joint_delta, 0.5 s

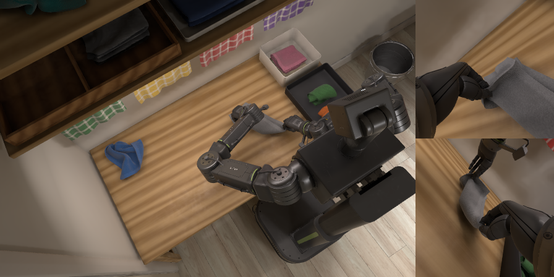R joints 38 40 -101 130 -18 -81 89, 333 -56 857, 20 5 -98, 95 23 21, 0, tips 14 40 101, 19 48 106, 3 46 104, -11 41 103, -23 43 92. L joints 53 33 -84 104 24 -80 86, 491 91 866, -8 -1 -100, -98 -17 8, 0, tips 12 -31 106, 16 -43 106, 4 -44 106, -11 -38 102, -23 -40 92. Torso joints 802. Base. Camera -59 452 2288, 36 -11 -93, -52 -85 -10

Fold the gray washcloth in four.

R499500500499499500501500t503522486i497482492m501493496r500500500l500500500 L511502491503508500505500t503478492i500512495m500506497r500500500l500499500
